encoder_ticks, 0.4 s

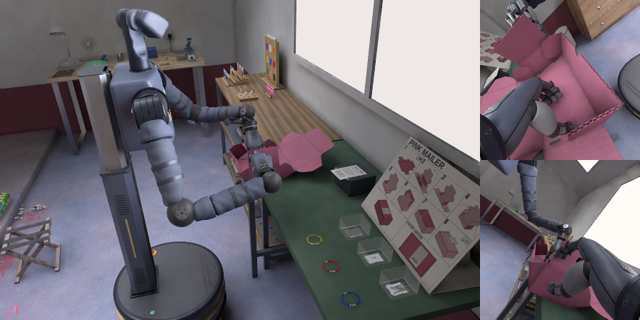R joints 6 30 -4 97 112 -82 -79, 416 -150 877, 2 72 -70, 3 70 72, 58, tips 15 10 124, 23 82 126, 7 85 125, -10 40 66, -22 39 59. L joints 32 28 -44 99 67 -75 -44, 458 59 797, 0 0 -100, -4 100 0, 52, tips 16 -12 124, 21 -82 125, 4 -77 125, -12 -80 122, -28 -82 109. Torso joints 682. Base. Camera 132 -1385 1601, 16 87 -47, 98 -21 -6
2114,2395,2001,3154,3326,1115,1154,58,15,10,124,23,82,126,7,85,125,-10,40,66,-22,39,59,2416,2365,1544,3169,2816,1190,1546,52,16,-12,124,21,-82,125,4,-77,125,-12,-80,122,-28,-82,109,682,0,0,2048

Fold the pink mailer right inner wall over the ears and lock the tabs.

2139,2512,2017,3287,3243,1154,1347,58,15,11,124,24,84,126,6,83,125,-10,40,67,-21,39,59,2404,2363,1540,3145,2816,1205,1522,37,15,-23,123,21,-78,125,4,-78,125,-12,-80,122,-28,-82,109,681,0,0,2048
